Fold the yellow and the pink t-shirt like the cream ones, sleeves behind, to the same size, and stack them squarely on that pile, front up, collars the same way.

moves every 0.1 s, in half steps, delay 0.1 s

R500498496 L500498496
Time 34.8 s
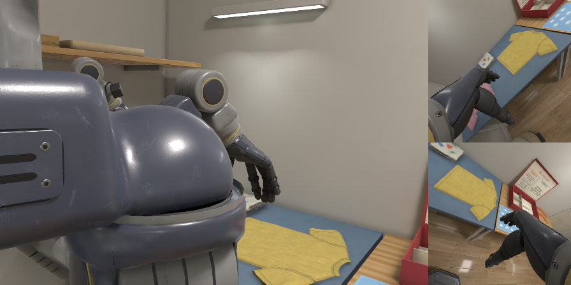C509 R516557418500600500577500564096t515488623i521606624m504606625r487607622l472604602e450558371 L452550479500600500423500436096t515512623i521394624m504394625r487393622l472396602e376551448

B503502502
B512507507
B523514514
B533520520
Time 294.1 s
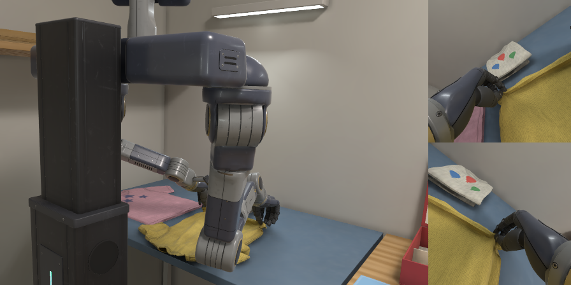C509 R546618547508597524553476581000t518546621i524558626m504554625r487549621l472551609e508592440 L501617577518597517447524419000t514449620i526446625m502443627r487451622l472450609e402552547

R500498498
hold
hold
hold
R502502498 L500502500
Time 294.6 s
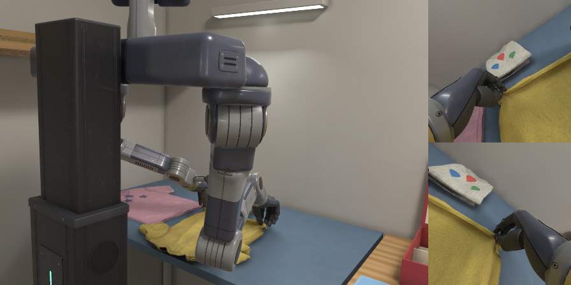C509 R546618547508597523553476582000t518546621i524558626m504554625r487549621l472551609e508592440 L501617577518597517447524419000t514449620i526446625m502443627r487451622l472450609e402552547

R502504498 L500504500
R504504498500502500500 L500504500500500502500
R504504498 L500504502t505478487
R504502500t501518491i496483493m500494496r500503500l500503500 L500502504t504486493i494514494m502509495r500497500l500497501
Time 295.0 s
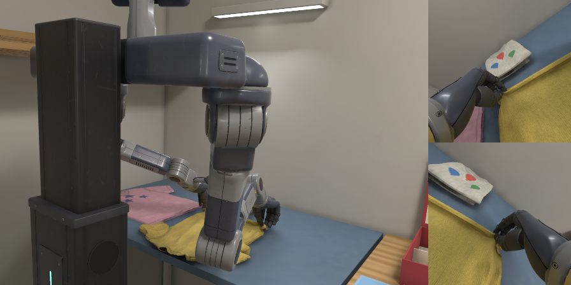C509 R547619547508597523553476581000t518546621i524558626m504554625r487549621l472551609e508592440 L501619577517597517447524419000t514449620i526446625m502443627r487451622l472450609e402552547

R506498502t499502499i497493497m500500499r500507500l498507500 L502498502t502502500i495506497m502504497r500494500l500494501
R506498502t498486503i498504499m500509500r500513501l500511500 L504496504t501519504i497493500m502495499r500491500l499486501
R506498502t498488503i499500499m500505500r500508500l500508500 L504498504t502517505i498497500m501500499l500493500
R506498502t498480502i499509499m500512500r500511500l501510500 L504498504t504525504i498488499m501492498r500492499l500491499
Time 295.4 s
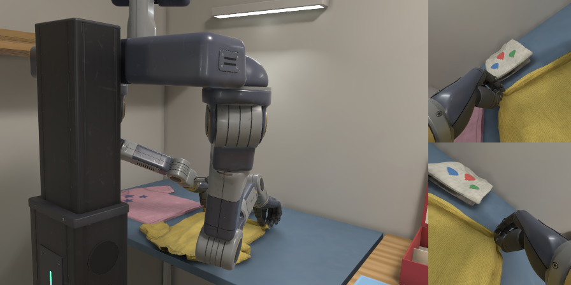C509 R548619548508597523553476581008t516537624i521560625m504560625r487560622l472560609e508591441 L502619579517597517447524419006t514462623i522442625m504440626r487443621l472439610e403552547

R504498502t499492501i500504500m500504500r500504500l501505500 L504498504t501509502i499495500m500497500r500494500l501497499
R504498504t500492500i500507500m500507500r500507500l501508500 L504498504t500508500i500492500m500493500r500491500l501492500
R506498504t500498500m500503500 L504498502t499502499i501497500l500494500
R506498502 L506498502
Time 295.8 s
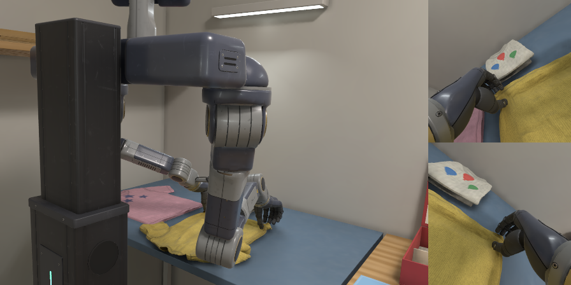C509 R549619550509597523553476581026t515526624i521567625m504567625r487567622l473569609e508591443 L503619580517597517447524419025t515474624i521433625m504433625r487433621l473431609e404552548

R504498502 L506496502i500499500
R502490500 L502488500
R500482498 L500476500
R500470498 L500464498e498474510
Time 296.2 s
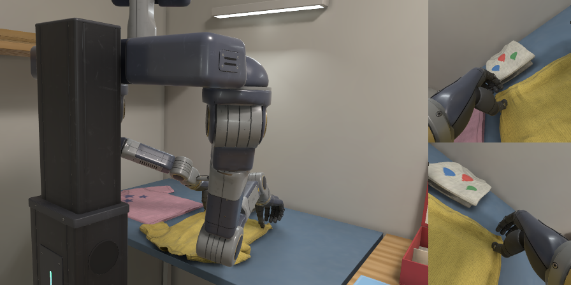C509 R550617550508597523553476581027t515526624i521568625m504568625r487568622l473570609e508591444 L503616581517597517447524419026t515474624i521432625m504433625r487433621l472430609e404550548

R500462498 L500456498e498466514
R500460496500498500500 L500456498500506502500
R500460496498494500500 L498462500500514504500
R498460496496488500500 L496468500500520504500
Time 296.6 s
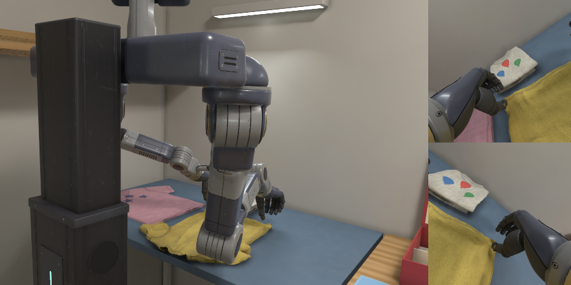C509 R550607550508597522550477583027t515526624i521568625m504568625r487568622l473570609e508590446 L503606581517597516441523423026t515474624i521432625m504433625r487433621l472430609e403542551

R496464494496482500500 L496474500498522504500
R498478494 L498482500498514504500e490486500
R500494496498496500500 Le486542482
Le486568472
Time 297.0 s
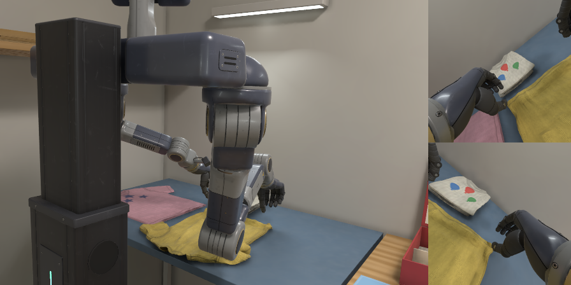C509 R549604549506598521544478587027t515526624i521568625m504568625r487568622l473570609e509589448 L502604581516598513434521428026t515474624i521432625m504433625r487433621l472430609e400540551

L500500498e490572468
R500498496 Le496572464
Le500572460
Le506570458
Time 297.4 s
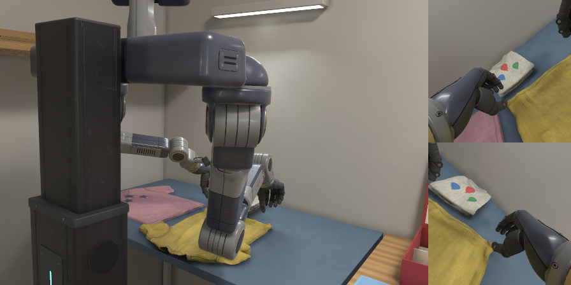C509 R549604549506598521544479587027t515526624i521568625m504568625r487568622l473570609e509589448 L502604581516598513434521428026t515474624i521432625m504433625r487433621l472430609e398556543

R500500498 Le510568456
Le516566454
R500498498t500498500i500502500m500502500r500502500l500502500 L500498498t500503500i500497500m500497500r500496500l500497500e520562454
R496486492498492500500t500495500i500505500m500505500r500505500l500505500 L498490498500510502500t500505500i500495500m500495500r500495500l500495500e512534474
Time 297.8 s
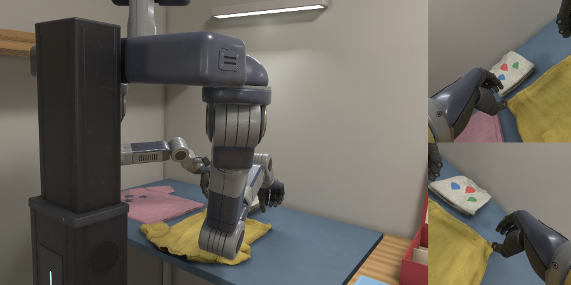C509 R549604549506598521544479587027t515526624i521568625m504568625r487568622l473570609e509589448 L502604581516598513434520428027t515474624i521432625m504432625r487432621l472430609e402570532

R490472486496484500500 L496480500500520504500r500495500e496492506
R484466482494480500500 L494476502500524506500e486466528
R480466478494480500500 L494476502498526506500
R478468474494480500500 L494478502498526506500
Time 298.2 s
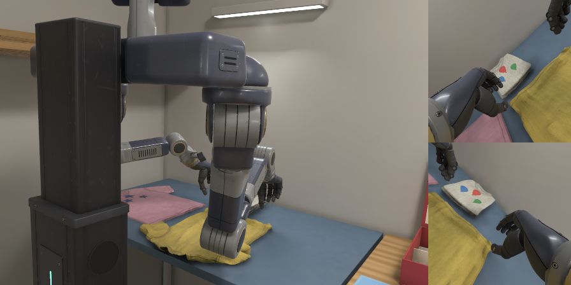C509 R546597546504598518532482593036t515521624i521572625m504573625r487573622l473575609e510589449 L501600582514599509422517440036t514479624i521427625m504428625r487427621l472425609e400565536

R474470470494478500500 L494480502498526506500
R470472466494478502500 L492482502498526506500
R468474462492480502500 L490484502498526506500
R464476460492480500500 L490488502498526506500
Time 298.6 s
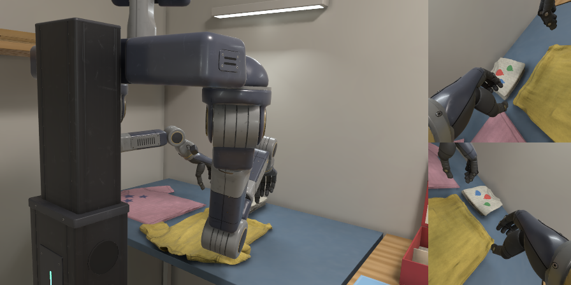C509 R539591539501599513516487598036t515521624i521573625m504573625r487573622l473575609e511589449 L499596583511599505411512457036t514479624i521427625m504428625r487427621l472425609e398557541

R462480460494480500500 L490490502498526504500
R462484460494480500500e492500496 L490490502498524504500
R464486462494482500500 L490492502498520504500
R472490470496488502500 L492496500500516504500
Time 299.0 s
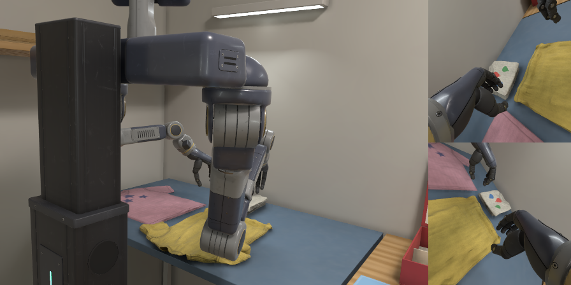C509 R531587530500600509501491600036t515521624i521573625m504573625r487573622l473575609e510589447 L497594584508600502404508474036t514479624i521427625m504428625r487427621l472425609e398553544

R480494478496492502500 L494498500500512502500
R488496486498494500500 L498498500500506502500e502490506
hold
hold
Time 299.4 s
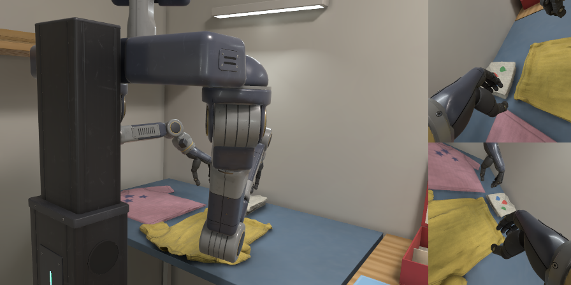C509 R528587527500600507497493600036t515521624i521573625m504573625r487573622l473575609e510590446 L496594584507600502402507479036t514479624i521427625m504428625r487427621l472425609e398552545

hold
R494498498500498500500 L500500496500504500500
R482500500500496500500 L502500496500508500500
R470500502500492500500 L504500494502514502500
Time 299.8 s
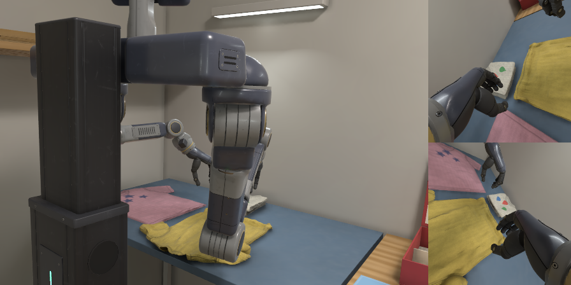C509 R526587527500600507495493600036t515521624i521573625m504573625r487573622l473575609e509590446 L496594584507600501402507482036t514479624i521427625m504428625r487427621l472425609e398552545

R462500502500490498500 L504500494504518502500
R452502504500488498500 L504500494504522502500
R444502504500484498500 L506502492502526502500
R440504506500482498500 L506506492502530502500
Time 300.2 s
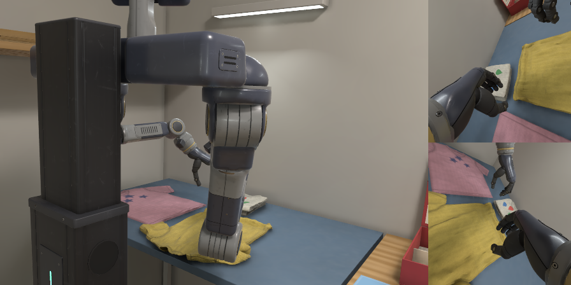C509 R515587529500600507485494599036t515521624i521573625m504573625r487573622l473575609e508590445 L497595583505600502400505499036t514479624i521427625m504428625r487427621l472425609e401552546

R438506506502484498500 L506508492504530502500
R436508506502482498500 L508508492504530502500
R438510506500482498500 L506508492504532502500e524492514
R438510506500482498500 L506510492504532502500
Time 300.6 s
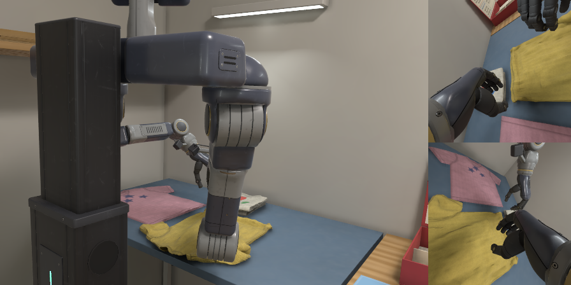C509 R501589531501600507472494596036t515521624i521573625m504573625r487573622l473575609e507590445 L498597582505600504403504524036t514479624i521427625m504428625r487427621l472425609e406551549

R438510506500482496500 L504512494504530502500
R440510506500482498500 L504514494504530502500
R440512506500482498500 L506514494504532502500
R442514506502482498500 L506514494504532502500
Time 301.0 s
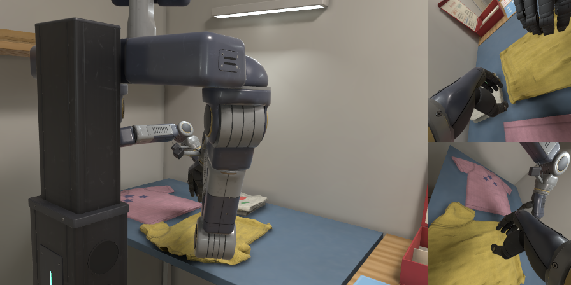C509 R487592532503600507458495591036t515521624i521573625m504573625r487573622l473575609e505589446 L499601581504600506412501547036t514479624i521427625m504428625r487427621l472425609e412551551

R440514506502482498500 L504514494504530502500
R440516506502484498500 L504516494504530502500
R438516506502486498500 L504516494504532502500e534488510
R436520506502488498500 L502516494504532504500
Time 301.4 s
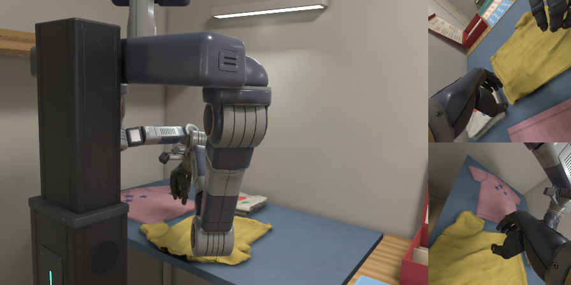C509 R474596534504600508447495585036t515521624i521573625m504573625r487573622l473575609e503589447 L501604580505600507426499567036t514479624i521427625m504428625r487427621l472425609e419550553

R434524506502488498500 L502518494504528504500
R436530506502488498500 L504518496502518502500
R440532506504488498500e482498504 L504520496
R448534506504488498500 L502524496
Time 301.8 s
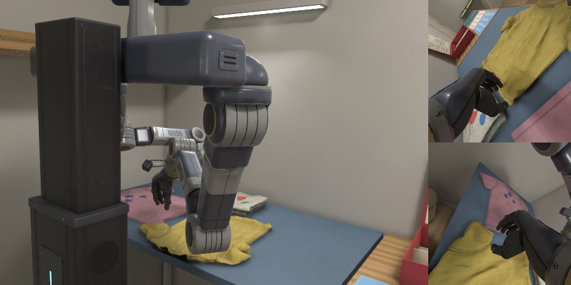C509 R459602536505599510439495579036t515521624i521573625m504573625r487573622l473575609e500588448 L501609580504600508436496577036t514479624i521427625m504428625r487427621l472425609e424550553

R458536506502488498500 L502526496
R472540508502490498500 L502526496
R482542506502494500500 L504526498
R490540504 L502524498
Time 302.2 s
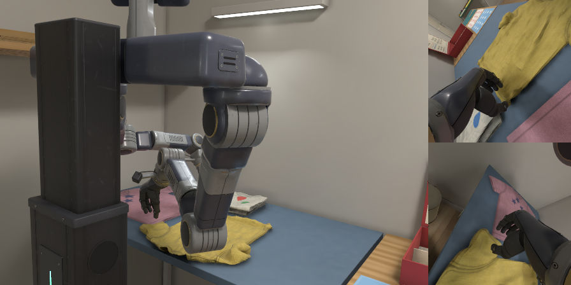C509 R452611539506599512434495575036t515521624i521573625m504573625r487573622l473575609e499588449 L502615580504600508436496576036t514479624i521427625m504428625r487427621l472425609e426552552

R494538502 L502520496
R496532500 L500514498
R498522498 L500508498
R500510498 L500504496
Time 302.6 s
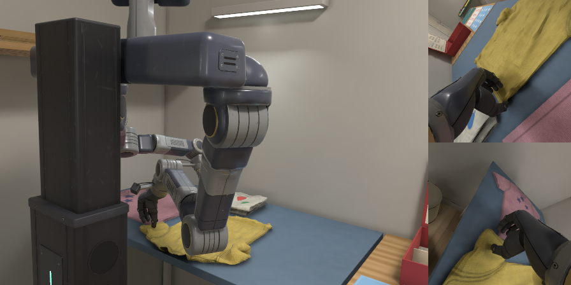C509 R451619539506599512434495575036t515521624i521573625m504573625r487573622l473575609e499588447 L502619580504600508436496576036t514479624i521427625m504428625r487427621l472425609e427554551

hold
L500498498
hold
L500498498500500498500
R496500496 L500498498496500496500
R492500492498498498500 L498500498490500494500e510496502
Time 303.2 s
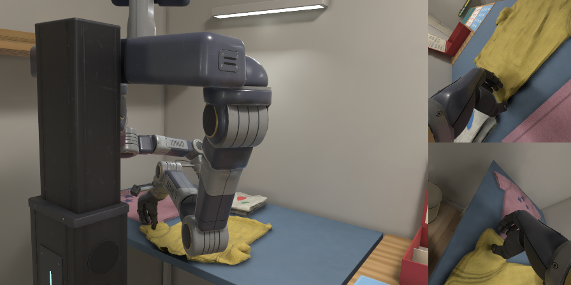C509 R451619539505599512434495575036t515521624i521573625m504573625r487573622l473575609e499588447 L502619580505600508436497576036t514479624i521427625m504428625r487427621l472425609e427554551

R490500492 L498500498488500492500
R490500494500500498500 L498498500490500494500
L500498498494500496500
R498498496
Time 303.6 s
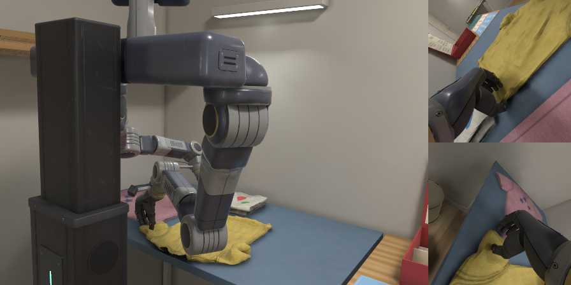C509 R449620538507599511433497574036t515521624i521573625m504573625r487573622l473575609e499588448 L502619580510600500436507576036t514479624i521427625m504428625r487427621l472425609e429554551

hold
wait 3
L500500498
L498500500
hold
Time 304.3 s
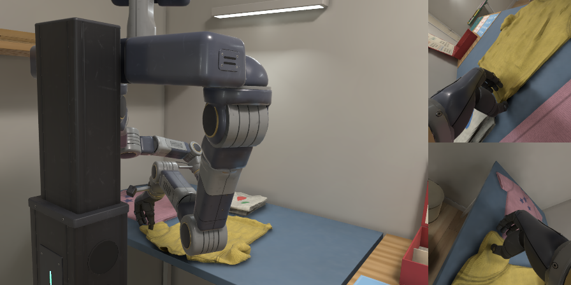C509 R449620538507599511433496574036t515521624i521573625m504573625r487573622l473575609e499588448 L502620580510599499436507576036t514479624i521427625m504428625r487427621l472425609e429554551

hold
hold
R500500498
R500502498 L502502496
R500504498 L502504496
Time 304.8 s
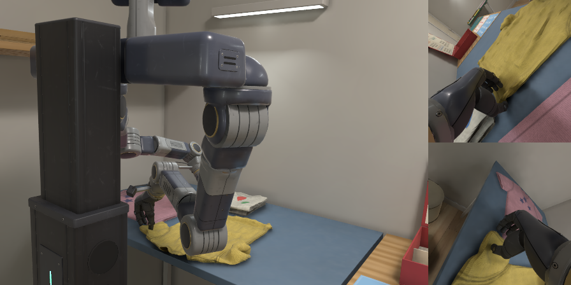C509 R449620538507599511433496574036t515521624i521573625m504573625r487573622l473575609e499588448 L502620580510599499436507576036t514479624i521427625m504428625r487427621l472425609e429554551

R500504498 L500504498
R500504498 L500504498
R502506498 L500506498
L500508498t500501501
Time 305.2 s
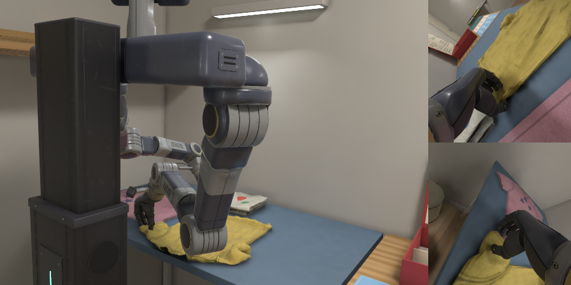C509 R449620538507599511433496574037t514521624i521573625m504573625r487573622l473575609e499588448 L502620580510599500436507576036t515478624i521427625m504428625r487427621l472425609e430554551

Rt501500500
L500506498t501501501
R502506500t501500500
R502506498t501503500i500499500r500495500l500495500 L500506496t500497500i500502500m500501500r500506500l500506500
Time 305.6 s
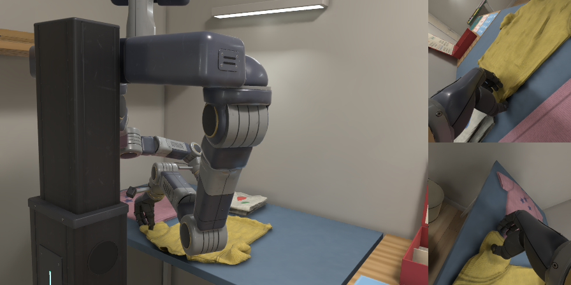C509 R449620538507599511433496574037t515521624i521573625m504573625r487573622l473575609e498588448 L502620580510599500436507576035t515478624i521427625m504428625r487427621l472425609e430554551

R504506494t501510499i500496500m500498500 L500506494t500491498i500505499m500503499
R506506492t500501500i500499500m500499500 L502506494t501481495i500510498m500506498
R506506492t501511498i500494499m500496499r500497500l500497500 L502506492t503471491i500514497m500508498r500503500l500502500
R506506492t503523493i500487497m500492498r500497500l500497500 L502504494t503472489i499515496m500509498r500503500l500502500
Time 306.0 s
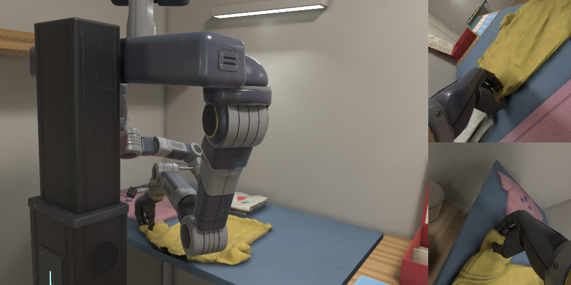C509 R450621537507599511433496574025t515529623i521568625m504570625r487567622l473569609e499588447 L502621579510599499436507576005t517457619i521439623m504435623r487433621l472431609e430555551

Rt504533487i499482494m500490497 L500502496t502482493i499512497m500507499r500504500l500504500
R504504494i499485495m500491497r500497500l500497500 L502502494t501490496m500506499r500505500l500505500
R504502492t502514494i500490497m500493499r500496500l500496500 Lt501492498i500509498r500505500l500505500
R506502492t502513494i500488496r500496500l500496500 L504504494r500504500l500504500
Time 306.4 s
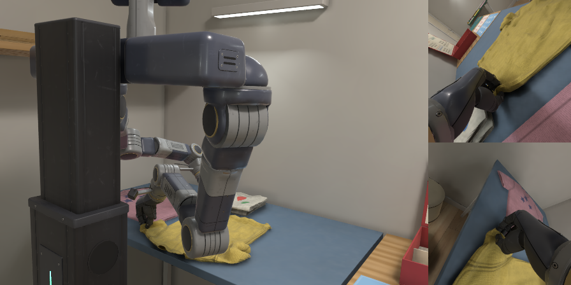C509 R450621537507599511433496574000t516547618i521561623m504560623r487563622l472565609e500589446 L503621579511599499436508576000t517454619i520439624m504441623r487439621l472437609e430555551

R506504492t502513495i500487497m500496500r500496500l500496500 L504506494t501494498m500502500r500503500l500504500
R506506492t502514494i499485496m500495499r500496500l500496500 L502506494t501492497i500510497m500503500r500503500
R506506492r500496500 L502506494
R508508492t502516492i499483494m501494498r500496500l500497500 L502506494t502484493i500514496m501505499l501501500
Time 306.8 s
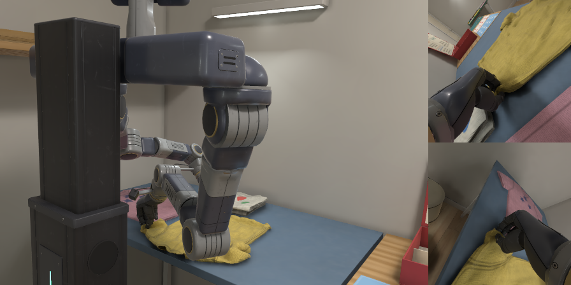C509 R451621536506599512433495574000t516547619i520561624m504559623r487559622l472561609e500589445 L503621579511599499436508576000t517455619i521440624m504442623r487442621l472440609e430555551

R508510492t502515492i500484494m501494498l500497500 L502506492r500501500l500501500
R508510492t503518491i500482494m501493498r500498500 L502506492t502481490i499516494m501505498r500502500l500502500
R508510490t503519490i500482493 L502506494t502479489i499517493m500506498l500502500
R508510490t503520490i499481493m500493497r500499500l500499500 Li499518493r500502500l500502500
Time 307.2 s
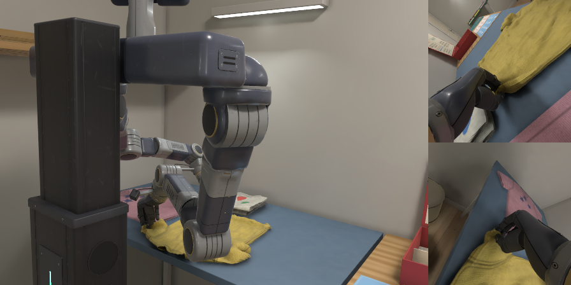C509 R452621535506599512433495574000t517547619i521560625m505558624r487556622l472558609e501590444 L504621578511599499436508576000t517454620i521440625m505444623r487444621l472442609e430555551

R506510492t503521489i499480492m500492497r500498500l500498500 L502506496m500506498
Lt502478489i498519493m500506498r500502500l500502500
hold
Ri499479492m500492496r500499500l500499500 Lt501477488m500506498
Rt502521488 L498506498i497520492m501506497r500502500l500502500
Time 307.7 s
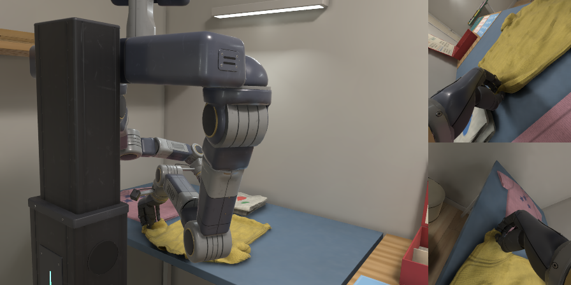C509 R452621535506599512433495574000t517547620i522561625m504557624r487554622l472556609e501590444 L504621578511599499436508576000t518454620i523440625m504446624r487446621l472444609e430555551

R502510494r500499500 Lt501476487i497521492m501507497
Rm501492497l500499500 L500506498
Ri496480492
Rt502522488r500499500 L500506498r500501500
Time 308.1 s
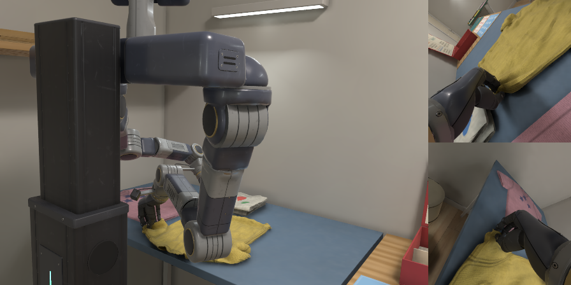C509 R452621535506599512433495574000t517547620i524559625m504556624r487553622l472555610e501590444 L504621577511599499436508576000t517454621i519440626m504446624r487448621l472446609e430555551

R502510494i496480492 Li501522491
Ri497479492l500499500 Ll500501500
R506500496i498479491m501491496r500499500 L500502498
R508484496 L498498498m500507497
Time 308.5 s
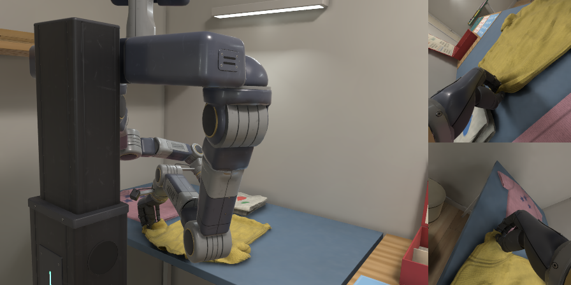C509 R452621534506599512433495574000t515547620i519560626m504556624r487552622l472554610e501590443 L504620577511599499436508576000t519454621i523440626m504446624r487449621l472446609e430556551

R506470496500498500500t504523487i502478491 L498494498
R506466492502496502500 L498492498t501476487
R512472488502496502500t502517492i500482493m500493497 L500492498
R516476488502496504500t500509496i495487495m500495498 L500492498m501507497
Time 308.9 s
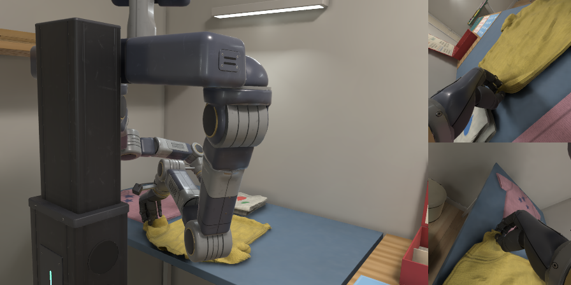C509 R454615533506599512432495573000t518548620i526558626m505556625r487552622l472554609e502590443 L504620578510599499436507576000t519453621i524440626m504447624r487449621l472447609e429555551

R518476486502494504500t499506499i495490497m500496499r500499500 L500492498t501475487i496522491r500501500
R522478484502494506500t501506498i498489496l501499500 L500494498t501475486
R524480482502492506500i498488496 L500494496m500508496l501501500
R526482480502492506500m500495498r500499500 L502496496502500502500i491521491r500501500
